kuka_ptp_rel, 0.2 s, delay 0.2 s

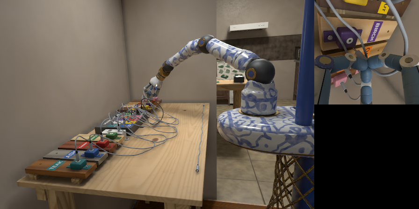R joints 48 61 16 57 12 26 -38, 682 -448 119, 63 -18 -75, 72 -22 66, 2, tips 0 -7 130, 9 4 133, -9 4 133. Torso joints 579. Base. Camera 248 988 395, 25 -94 -23, -97 -24 -6

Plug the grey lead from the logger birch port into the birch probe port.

PTP_REL {A1 0.75, A2 -0.45, A3 0.87, A4 2.15, A5 1.14, A6 -2.07, A7 0.72}
GRIP(0.0)
